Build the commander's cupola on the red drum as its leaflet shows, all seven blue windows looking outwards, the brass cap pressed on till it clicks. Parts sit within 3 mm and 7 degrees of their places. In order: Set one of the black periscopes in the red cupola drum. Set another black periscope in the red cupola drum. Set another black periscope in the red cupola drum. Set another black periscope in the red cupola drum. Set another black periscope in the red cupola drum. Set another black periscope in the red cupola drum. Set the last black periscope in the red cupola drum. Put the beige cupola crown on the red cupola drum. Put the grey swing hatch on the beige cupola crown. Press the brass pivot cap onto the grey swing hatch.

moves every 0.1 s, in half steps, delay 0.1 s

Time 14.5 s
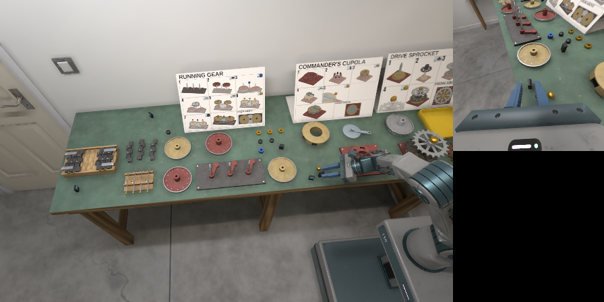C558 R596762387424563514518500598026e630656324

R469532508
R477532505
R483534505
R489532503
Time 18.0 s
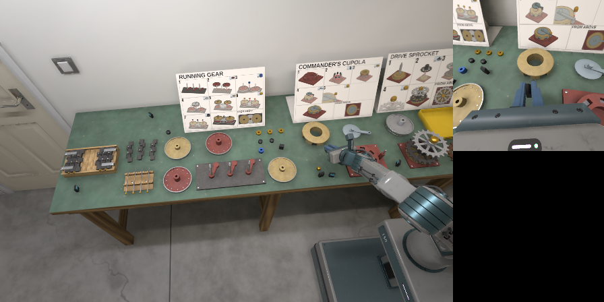C558 R610757419479563575596500527011e621662309

R538494516501538499500
R539494515500538500500
R541496514500538500500
R542494512500538500500
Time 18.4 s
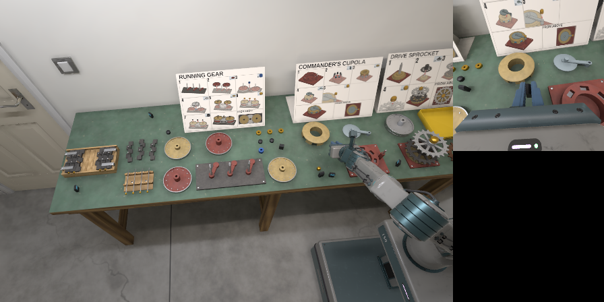C558 R618756423501563578600500498011e617666306

R542496506500538500500
R545496504500538500500
R547496502500538500500
R547498499499538499500
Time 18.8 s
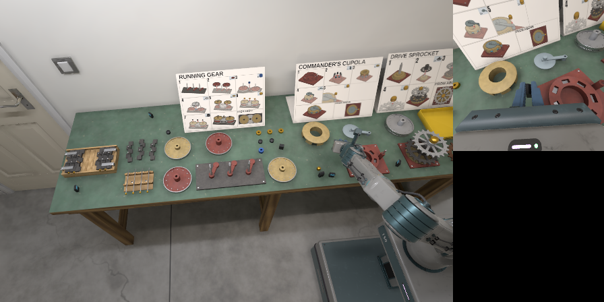C558 R628755424523563574595500470011e613669306

R548498498499538499500
R550498497500538500500
R550500494500538500500
R548506492500538500500e480528517
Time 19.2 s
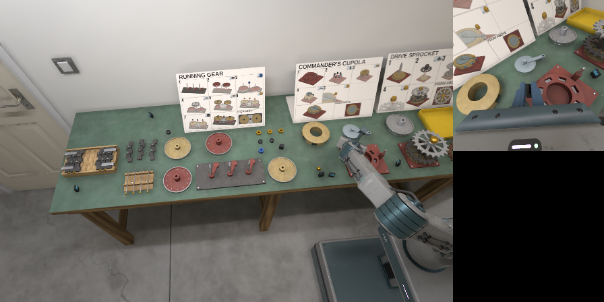C558 R638754424544563564583500444011e610673309

R541514494500534500500e478530521
R527526496500522500500
R514534497500510500500
R506524500
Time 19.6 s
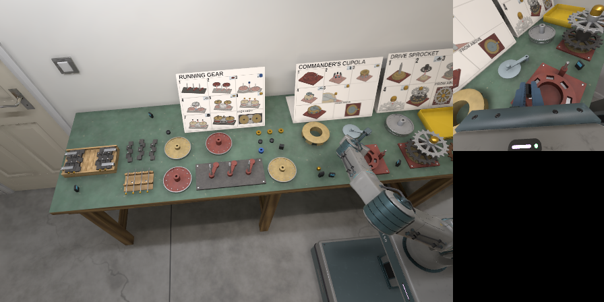C558 R646759423556563554569500428011e606678313

R500508500
hold
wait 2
R500502500
R501506501
